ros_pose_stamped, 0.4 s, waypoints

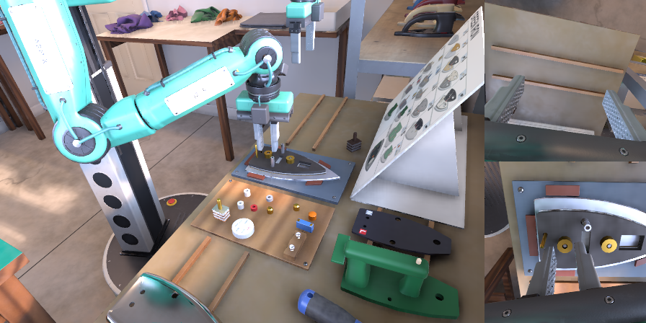R 441 -195 860, 0 0 -100, 99 -15 0, 22. L 515 44 987, -1 0 -100, 33 94 0, 91. Base. Camera 528 -794 1254, -20 79 -58, 98 17 -11
right_pose: {position: {x: 0.4406, y: -0.1954, z: 0.8596}, orientation: {x: 0.759, y: 0.651, z: -0.002, w: 0.001}}
right_gripper: {position: 0.0221}
left_pose: {position: {x: 0.5155, y: 0.0443, z: 0.9870}, orientation: {x: -0.166, y: -0.986, z: 0.000, w: 0.005}}
left_gripper: {position: 0.0912}
base: {forward: 0.0000, left: 0.0000, turn_left: 0.000}

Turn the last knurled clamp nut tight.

right_pose: {position: {x: 0.4419, y: -0.1945, z: 0.8744}, orientation: {x: 0.492, y: 0.870, z: -0.001, w: 0.002}}
left_pose: {position: {x: 0.5155, y: 0.0441, z: 0.9870}, orientation: {x: -0.166, y: -0.986, z: -0.001, w: 0.005}}
